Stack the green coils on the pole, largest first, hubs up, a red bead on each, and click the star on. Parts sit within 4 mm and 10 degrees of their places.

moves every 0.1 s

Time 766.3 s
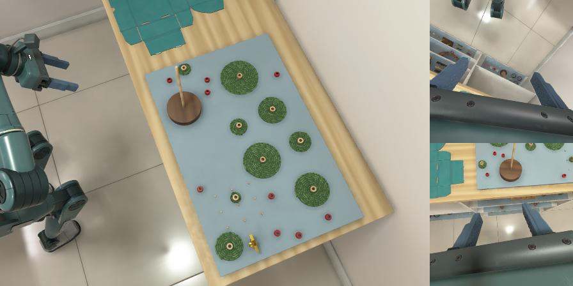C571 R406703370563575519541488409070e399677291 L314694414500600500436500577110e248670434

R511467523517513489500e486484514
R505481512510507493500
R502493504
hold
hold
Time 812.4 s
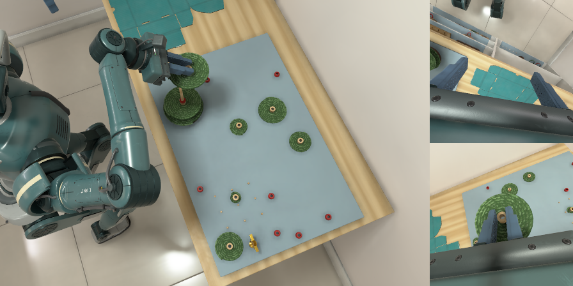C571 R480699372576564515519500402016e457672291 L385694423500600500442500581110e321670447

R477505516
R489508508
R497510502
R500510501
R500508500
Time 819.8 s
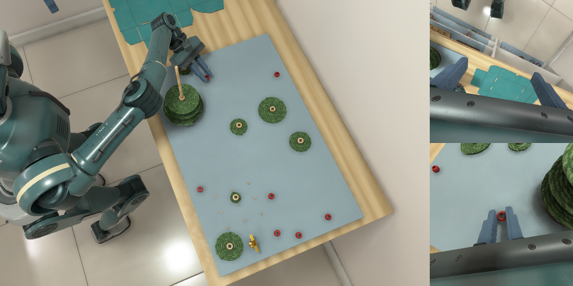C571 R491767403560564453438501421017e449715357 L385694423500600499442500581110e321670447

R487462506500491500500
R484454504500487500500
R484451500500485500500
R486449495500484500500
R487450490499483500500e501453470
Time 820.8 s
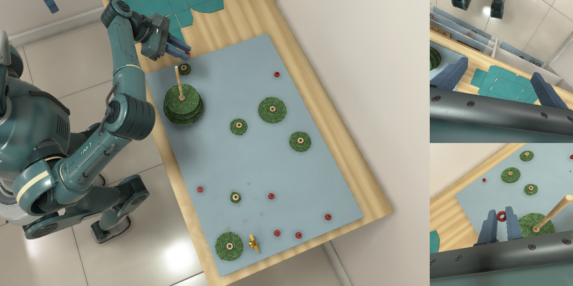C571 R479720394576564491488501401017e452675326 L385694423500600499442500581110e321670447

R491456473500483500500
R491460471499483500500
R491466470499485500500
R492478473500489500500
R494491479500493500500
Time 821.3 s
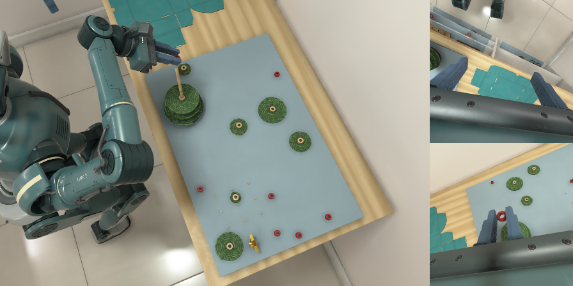C571 R473701378575564514517501402017e454669301 L385694422500600499442500581110e321670447

R496502488
R498508495
R500510499
R501510501
R501508501
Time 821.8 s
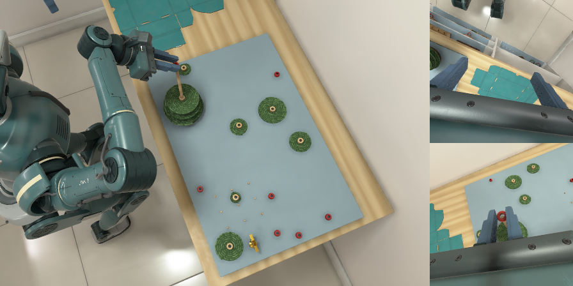C571 R473705376575564514519500402017e455670297 L385694423500600499442500581110e321670447

R500507500
hold
R500501500
hold
hold
R500507500
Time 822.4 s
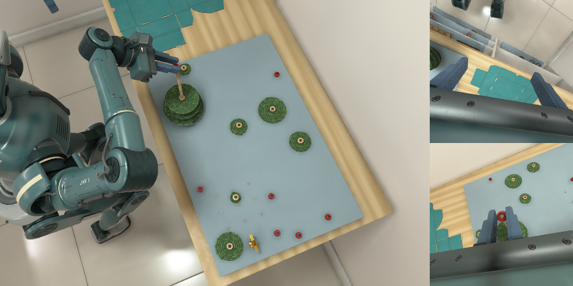C571 R473706376575564514519500402017e456671297 L385694423500600500442500581110e321670447

R500516500
R500530500e505505503
R500541500e507508505
R500549500e511513509
R500552500e513516512
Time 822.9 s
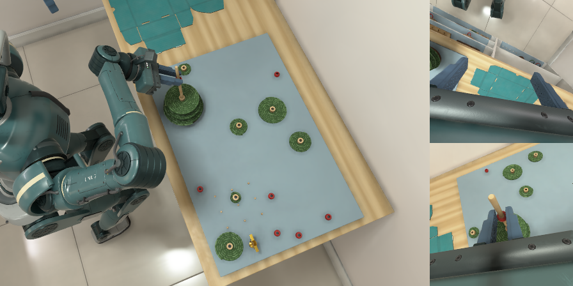C571 R473725376576564514518500402017e459675300 L385694423500600499442500581110e321670447

R500552500e512516514
R500549500e511516515
R500539500
R499529500
R499519500
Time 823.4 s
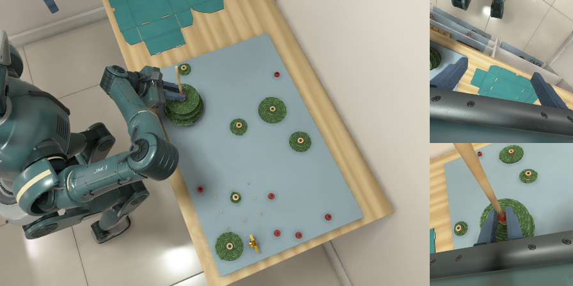C571 R473746376576564514518500402017e464683307 L385694423500600500442500581110e321670447

R500512500
R500506500
R500503500500500500518
hold
hold
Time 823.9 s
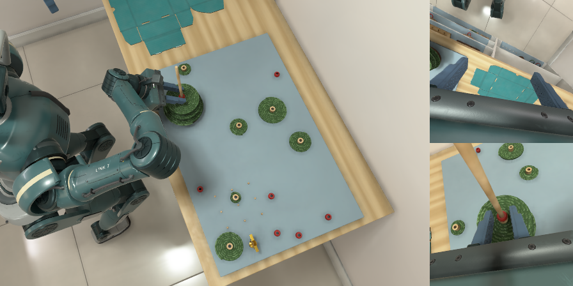C571 R473749376576564514518500402033e465684308 L385694423500600500442500581110e321670447

R500500500
hold
hold
R494498499
R488495496
R485493491500499500500
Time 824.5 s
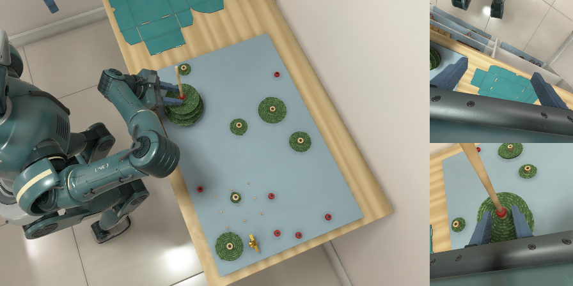C571 R470747375576564514518500402035e465684309 L385694423500600499442500581110e321670447

R488494484500498500500
R498496477500497500500e500496474
R509499472e503500462
R524503469500498500500e505510451
R536508469e506518444
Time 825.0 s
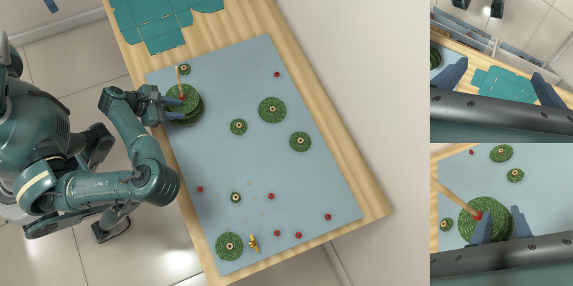C571 R475747362575564518523500403035e465684294 L385694423500600499442500581110e321670447

R545510474500499500500e504523447
R550511481
R553511489e505531467
R554512496
R554512505500501500500
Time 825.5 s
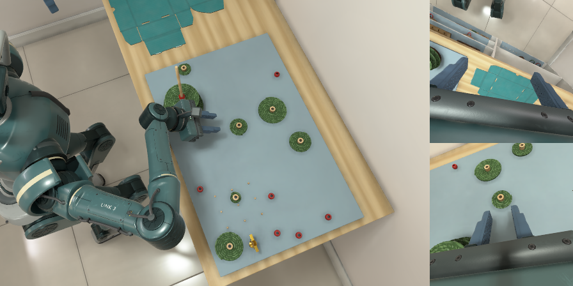C571 R501753355575564518523500403035e468698273 L385694422500600500442500581110e321670447

R554511512
R552510518500501500500e508504521
R551510521e508502528
R549510525500501500500e509504533
R547510527501502500500e509507537
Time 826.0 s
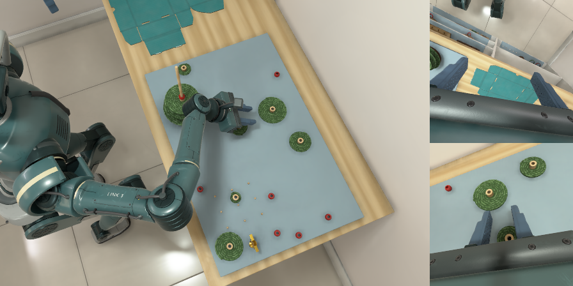C571 R529759364575564516521500402035e472701284 L385694423500600500442500581110e321670447

R546509528e508509539
R542509527501501500500e506510539
R531507522
R519504516500501499500
R509501509
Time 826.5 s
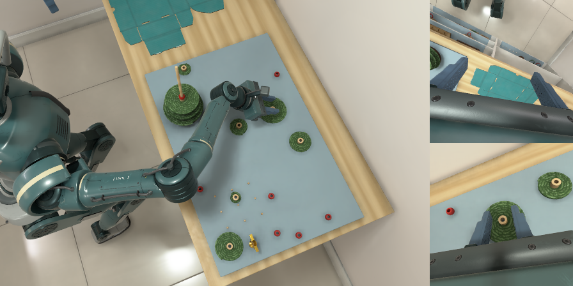C571 R546762374576564514519500402035e474706300 L385694423500600500442500581110e321670447

hold
hold
hold
R499507501501500500494
R499515501
R499518500
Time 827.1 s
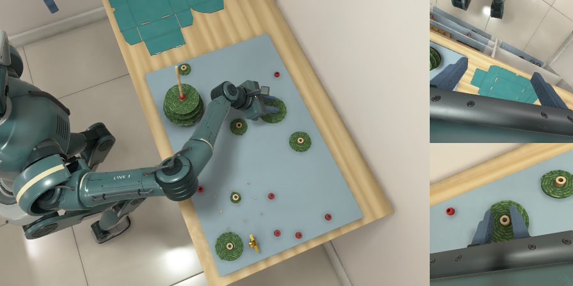C571 R546765375576564515519501402029e475707302 L385694423500600500442500581110e321670447

R500514500
R500509500
R500506501
hold
hold
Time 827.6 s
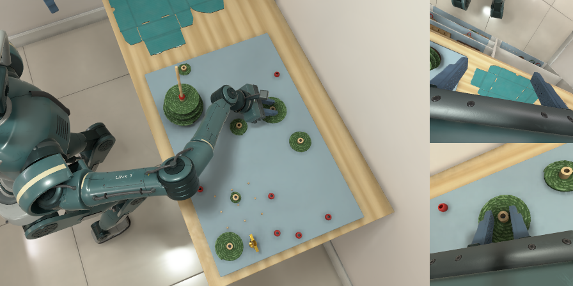C571 R546770375576564515519501402029e475710303 L385694423500600500442500581110e321670447

hold
R500500500500500500472
hold
hold
hold
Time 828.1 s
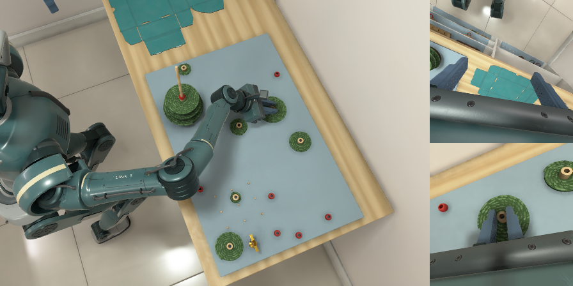C571 R546770375576564515518501402017e475710303 L385694423500600500442500581110e321670447

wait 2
R500492500
R498482500
R492466500
R484456500e494475490
R477450499e492471488
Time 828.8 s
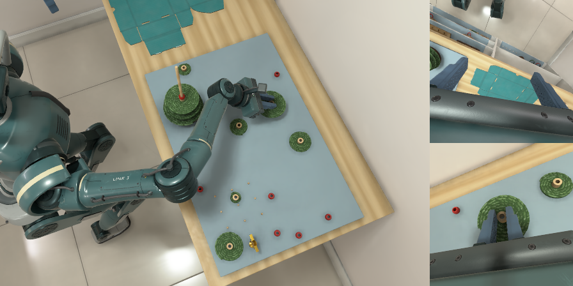C571 R542757375576564515519501402017e474704300 L385694423500600499442500581110e321670447

R472451499e491472488
R469452500
R468453500
R468452500
R468452500
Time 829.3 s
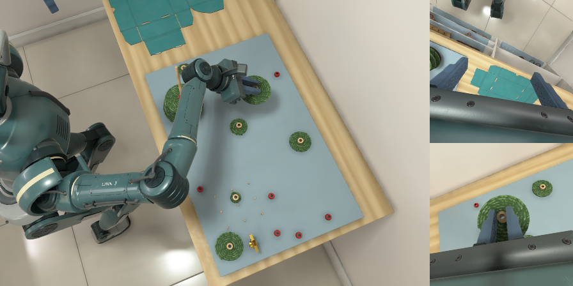C571 R526732375576564515519501402017e469691294 L385694423500600499442500581110e321670447

R468452501e487475496
R467453501e486475498
R464455501e485477499
R460460501e485479500
R455465501
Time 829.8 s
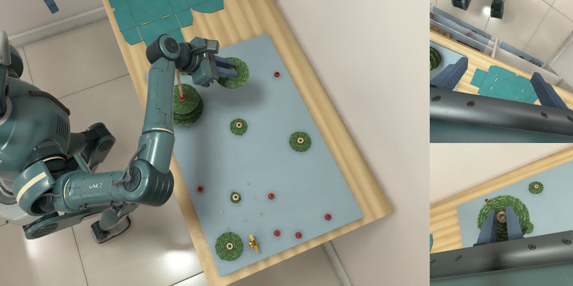C571 R507709375575564515519501402017e462679292 L385694423500600499442500581110e321670447

R451472501
R448479501
R447486502
R450493502
R458500502e487486507
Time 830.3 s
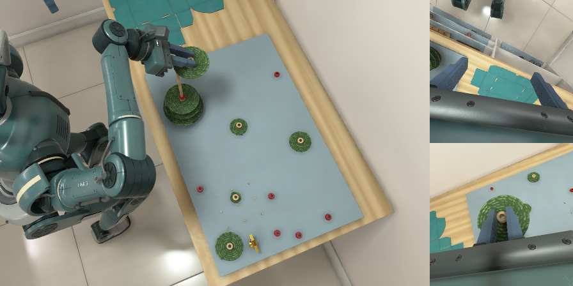C571 R480698376576564515519501402017e454670294 L385694423500600499442500581110e321670447

R473507501
R488510500
R497511500
R500510500
R500508500
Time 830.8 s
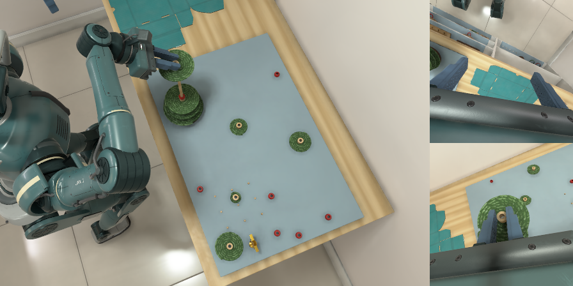C571 R473703376575564515519501402017e453668296 L385694423500600500442500581110e321670447

R500506500
R500504500
hold
hold
hold
R500506500
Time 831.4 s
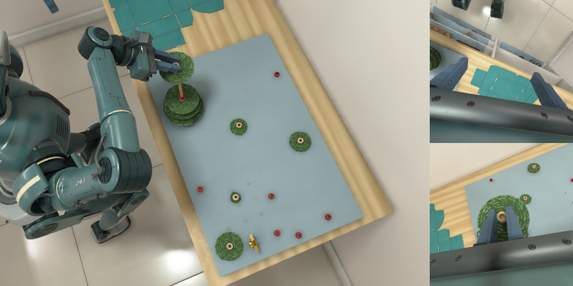C571 R473705376575564515519501402017e453668296 L385694423500600500442500581110e321670447

R500514500
R500528500
R500539500
R500547501e510511509
R500550500e510511512
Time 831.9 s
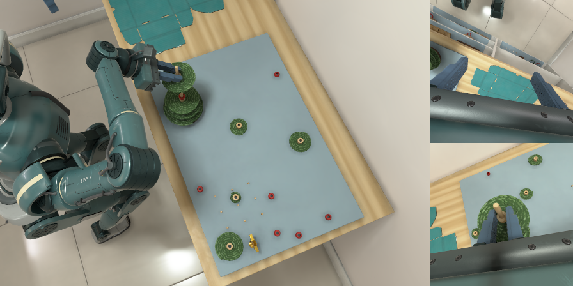C571 R473718376576564515519501402017e457672299 L385694423500600500442500581110e321670447

R500549500e510513514
R500546500e511514514
R500537500
R500526500
R500516500
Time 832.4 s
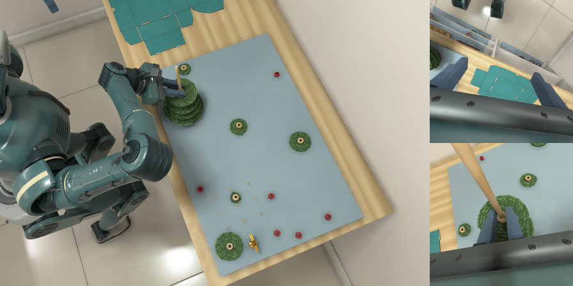C571 R474741376576564515519501402017e462679306 L385694423500600500442500581110e321670447

R500510500
R500506500
R500504500499500500517
hold
hold
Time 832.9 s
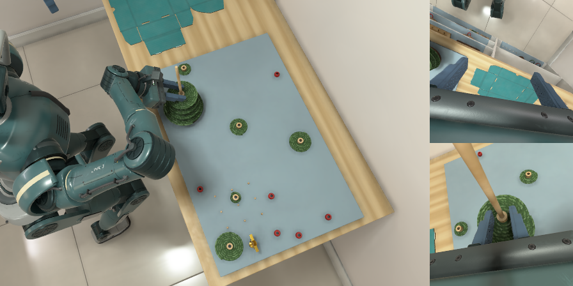C571 R474745376576564514519500402032e463680307 L385694423500600500442500581110e321670447

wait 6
R500499499
hold
R500500500
hold
R499500500
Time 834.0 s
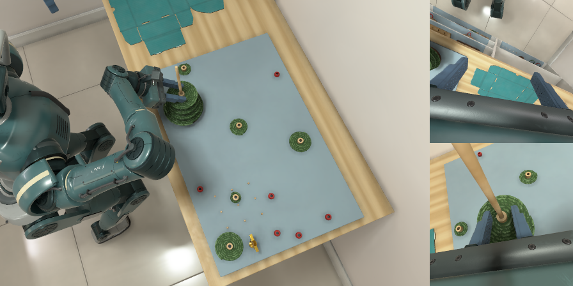C571 R474745376576564514519500402034e463680307 L385694423500600500442500581110e321670447

R494497498
R488494496
R485493490500502500500
R485494481500505500500e494491494
R492496466500509500500e495492485
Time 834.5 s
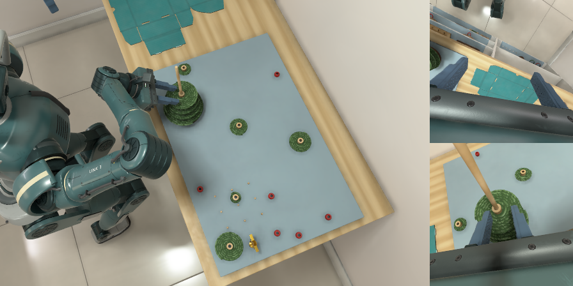C571 R468742372576564512516500401034e461678306 L385694423500600499442500581110e321670447

R499499454500514500500
R507505449500517500500
R512510449500519500500
R517513451500519500500e506510472
R519516453500519500500e505511473
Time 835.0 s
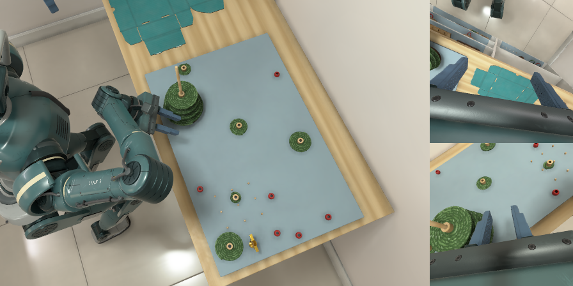C571 R472745347577564490487501401034e463679293 L385694423500600499442500581110e321670447

R519518454500519500500e506514474
R519520455500519500500e506517474
R518521454500519500500
R518522454500519500500
R517522455499518500500
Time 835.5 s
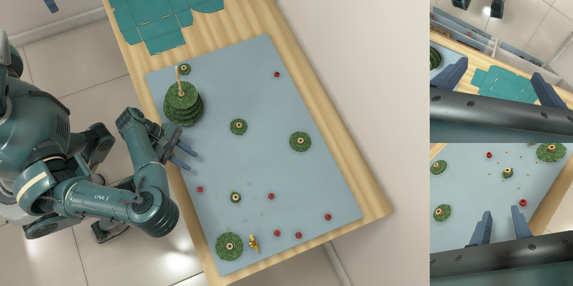C571 R482756323569564465454501411034e465689277 L385694423500600499442500581110e321670447

R515522458499517500500e500519474
R511517468500513500500
R507510480500508500500e499513485
R503504491500504500500e501510492
hold
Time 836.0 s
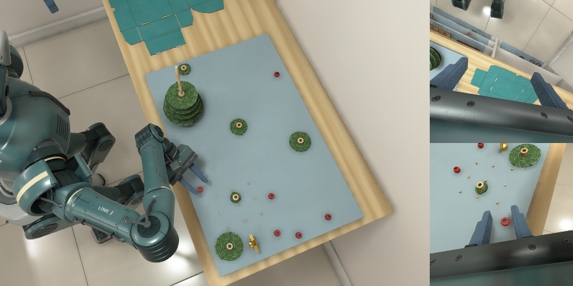C571 R487763308560564452437500422034e465697268 L385694422500600500442500581110e321670447

R500500500
hold
R500501500500500500494
R500505500
R500511500e504509502
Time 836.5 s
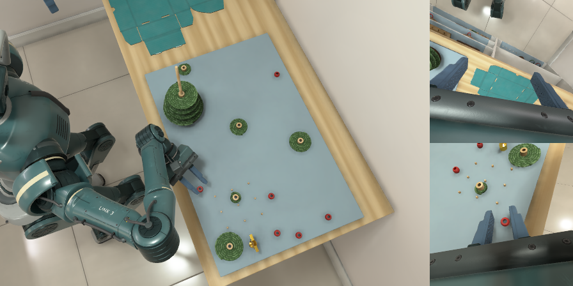C571 R487764308560564452437501422028e466698268 L385694423500600500442500581110e321670447

R500515500e505513502
R501516500e505513503
R500512501
R500508501
R500505500
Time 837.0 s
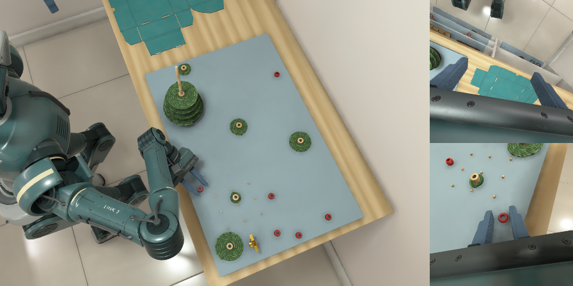C571 R487771308560564452437501422028e468702269 L385694423500600500442500581110e321670447

R500504500e502507498
R500502500
hold
hold
R500500500500500500472
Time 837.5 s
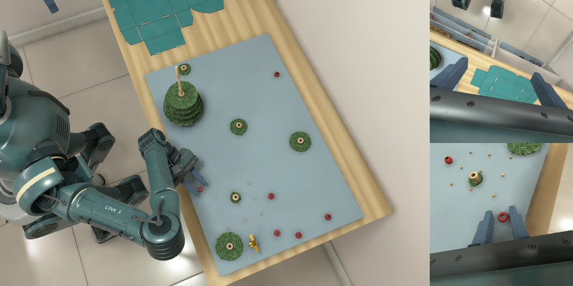C571 R487772308560564452437501422028e468704269 L385694423500600500442500581110e321670447

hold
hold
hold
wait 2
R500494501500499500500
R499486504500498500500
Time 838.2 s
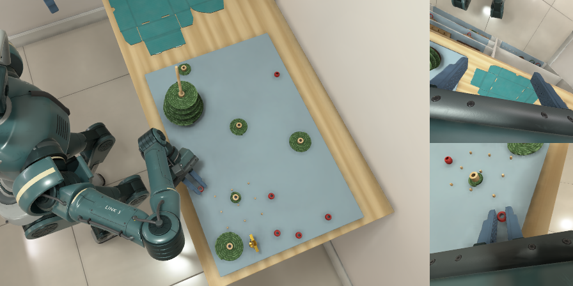C571 R487771309560564452437501422017e468704269 L385694423500600499442500581110e321670447

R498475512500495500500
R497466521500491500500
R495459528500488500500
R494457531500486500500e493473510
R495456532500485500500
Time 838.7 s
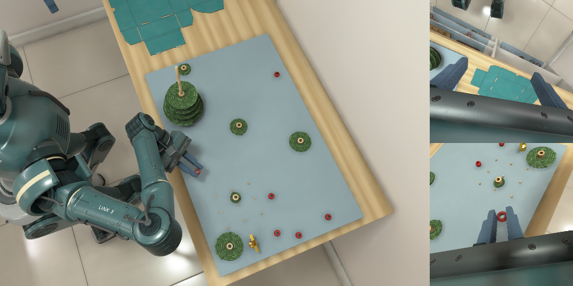C571 R485755318566564461449501414017e466695271 L385694423500600500442500581110e321670447

R495455532500485500500
R495454532500486500500
R494455532500486500500e490476508
R494456532500486500500e484470508
R494457533500485499500e483471509
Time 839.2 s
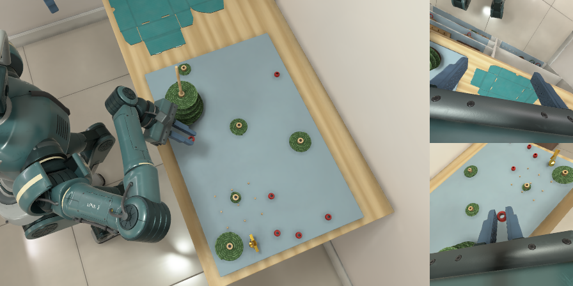C571 R482730336574565482476500403017e460682275 L385694423500600500442500581110e321670447

R493458536500486499500e487477512
R492461539500486500500e491482516
R492465542500486500500e492484520
R491468545500486500500
R490471547500486500500
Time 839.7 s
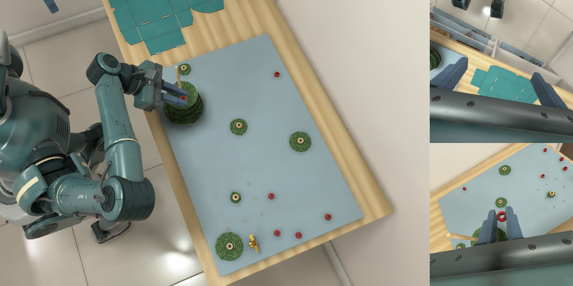C571 R477710357577564501501500400017e455671285 L385694422500600500442500581110e321670447

R490475547501487500500
R491482540501489500500
R493490531500491500500
R497499518
R499506508500498499500
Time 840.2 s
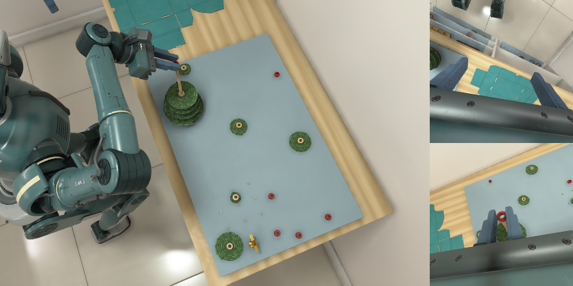C571 R473702375575565514518500402017e453668296 L385694423500600500442500581110e321670447

R500509502
R500508500
R500507499
R500506499e499499498
R500504500
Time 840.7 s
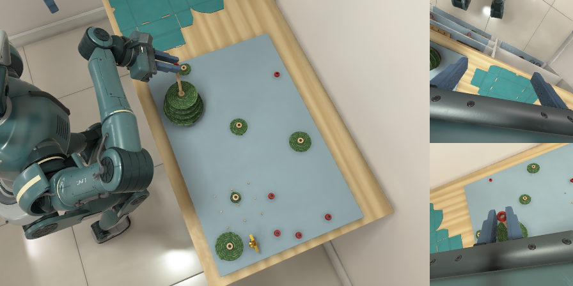C571 R473706376576564515519500402017e454669296 L385694423500600500442500581110e321670447

hold
hold
hold
R500508500
R500518500
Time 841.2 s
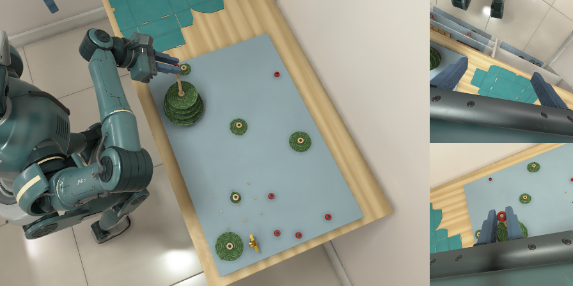C571 R473708376576564514519500402017e454669297 L385694423500600500442500581110e321670447

R501533500
R500545500
R500554500e513514511
R500554500e512514513
R500546500e510513513
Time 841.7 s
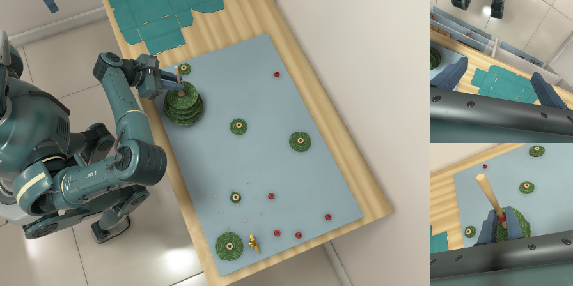C571 R473732376576563514519500402017e459675302 L385694423500600500442500581110e321670447

R500536500e508511511
R500524500
R500515500
R500508500
R500504500501500501518
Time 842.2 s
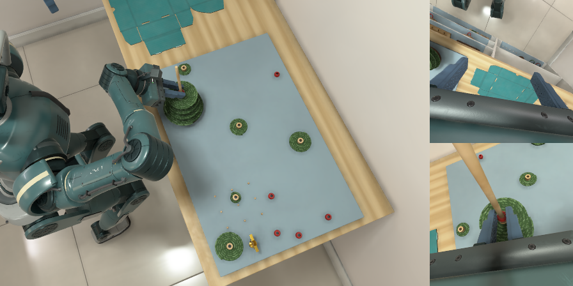C571 R474742376576564514519500402017e462679306 L385694423500600500442500581110e321670447

hold
R500500500500500500500
hold
hold
hold
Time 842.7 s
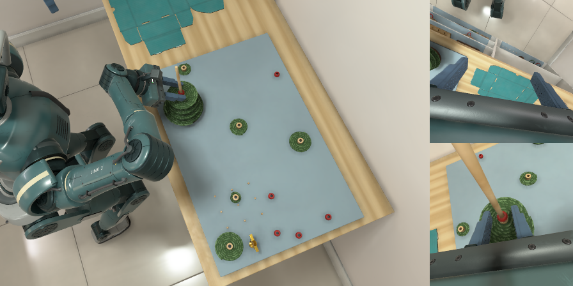C571 R474742376576564514519500402035e462679306 L385694423500600500442500581110e321670447

R493497498
R486494496
R484493490500502500500
R488495481500504500500
R498499468500508500500e499496482
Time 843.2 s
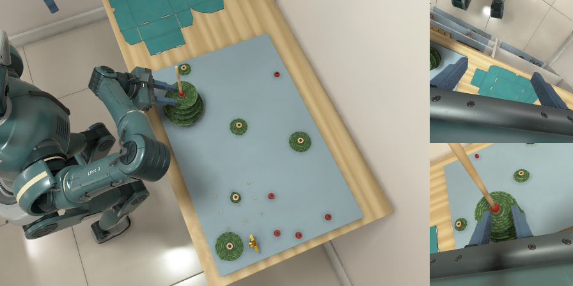C571 R468740370576564512515500401035e461677305 L385694423500600499442500581110e321670447

R509504457500511500500e502500472
R518508450500514500500e505506464
R523511447500515500500e506512459
R526511446500515500500e505516456
R527512447499515500500e504519455
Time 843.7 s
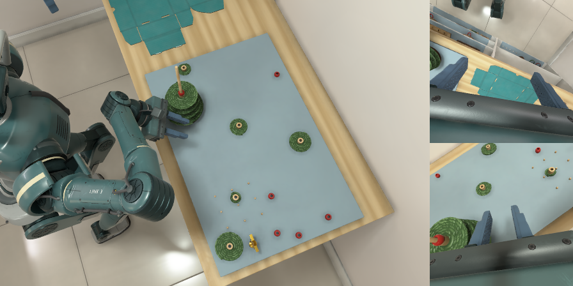C571 R478744344577564493490501401035e463681286 L385694423500600499442500581110e321670447

R528512448499515500500e501521455
R528512448499515500500e497523455
R526511448500515500500
R525511447500515500500e494540452
R524512447500515500500e492550451
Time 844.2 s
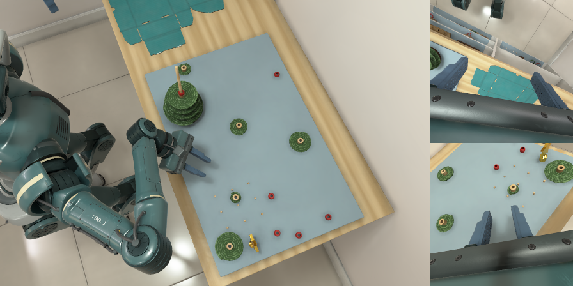C571 R492751316571565473464500407035e461696261 L385694423500600499442501581110e321670447

R523512446500514499500e486553454
R521512445499514499500e480548458
R520512445499514500500e476545463
R518513445500513500500e472538467
R517513444500512499500e471532472
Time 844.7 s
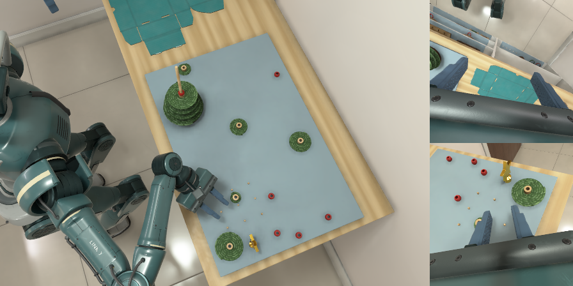C571 R502758287562565457443500418035e451721240 L385694423500600499442500581110e321671447

R515512445500512499500e471524477
R514513449499511500500e475518482
R511509460499508500500
R507506473500505500500
R503502487500503499500
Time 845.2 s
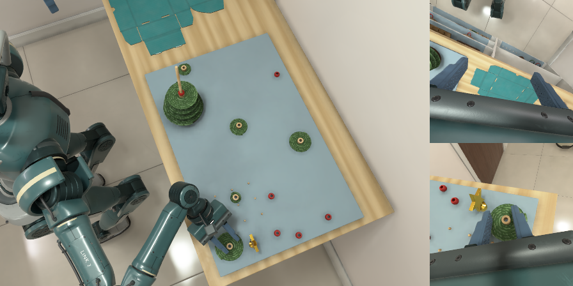C571 R508763266555565448431500428035e438730232 L385694423500600499442500581110e321670447

hold
hold
hold
hold
hold
R500507501500500500494
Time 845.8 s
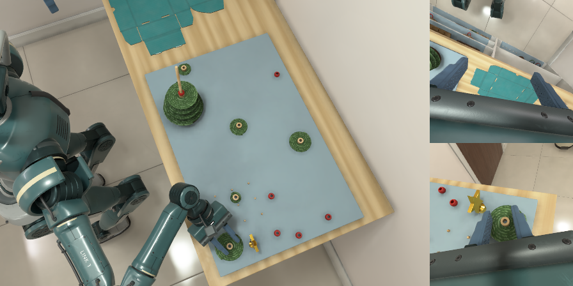C571 R508764266555564447431500428035e438730231 L385694423500600500442500581110e321670447

R500514500
R500517500
R500514500
R500510500
R500506500e501496500
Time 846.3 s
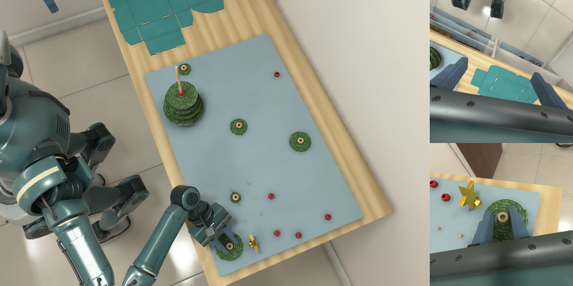C571 R508770266555564447431500428029e438730232 L385694423500600500442500581110e321670447

Re501496500
hold
hold
R500500500500500500472
hold
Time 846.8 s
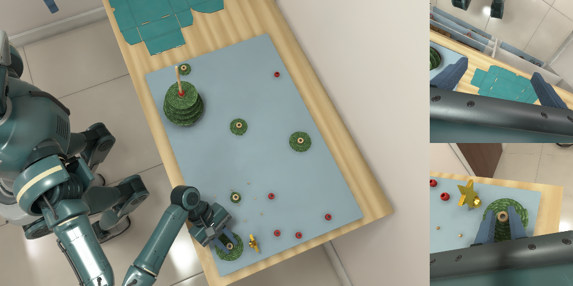C571 R508771266555564447431500428019e439729232 L385694423500600499442500581110e321670447

hold
hold
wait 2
R499495501
R498488504500499500500
R494480515501496500500
